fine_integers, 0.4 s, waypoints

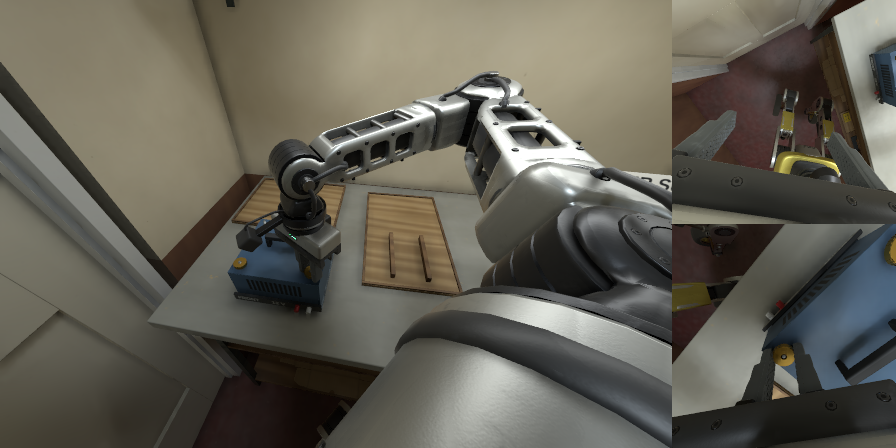R 325 -196 104, 0 0 -100, 99 10 0, 23. L 282 192 367, 0 0 -100, 0 -100 0, 110. Base. Head -42 42. Camera 102 -57 452, 55 -50 -67, -67 -74 0
32536,-19608,10365,21042,23327,-94,2321,28220,19205,36672,-31409,5,-10,11000,0,0,0,-7408,7299

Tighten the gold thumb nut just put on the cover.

32609,-19528,10369,29472,10659,-69,13,28238,19215,36636,-31415,-2,1,11000,0,2,3,-7399,7298
